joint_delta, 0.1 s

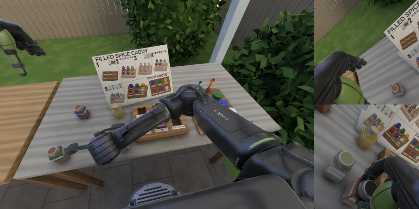R joints 74 -4 -98 110 39 -107 115, 338 105 69, 0 -1 -100, 100 -7 0, 38, tips 15 19 124, 23 73 125, 6 73 125, -10 40 63, -21 39 57. L joints 96 57 -58 100 75 -98 37, 506 304 373, 0 0 -100, -100 0 0, 96, tips 15 12 123, 21 -106 124, 4 -106 125, -13 -107 122, -28 -104 102. Torso joints 455. Base. Head -11 50. Camera 99 -11 572, 63 -12 -77, -19 -98 0

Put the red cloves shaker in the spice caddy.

R551536533541551498485485t503531491i498484496m499484494r500500498l500500498 L502498500499500499500500 T499 B500500500 E501500
